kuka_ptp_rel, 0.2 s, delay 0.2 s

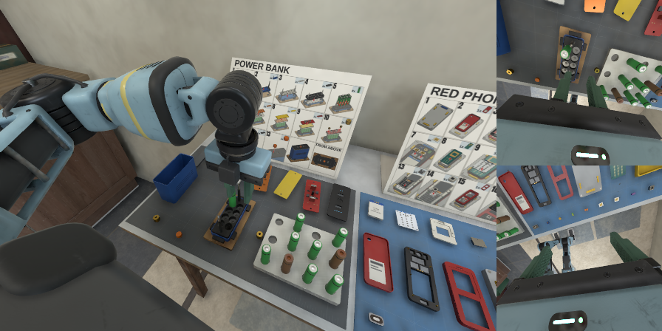R joints 139 69 -79 127 -67 108 -118, 371 -312 229, 0 0 -100, 0 -100 0, 110. L joints 122 46 -83 120 94 -97 78, 438 185 117, 0 1 -100, 7 -100 -1, 30. Torso joints 352. Base. Head 28 43. Camera 206 39 456, 64 34 -68, 47 -88 0

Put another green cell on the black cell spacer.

R: PTP_REL {A1 0.10, A2 -0.06, A3 0.05, A4 -0.06, A5 0.08, A6 0.08, A7 0.04}
L: PTP_REL {A1 -0.62, A2 -5.68, A3 -0.33, A4 1.71, A5 -0.65, A6 0.45, A7 7.32}
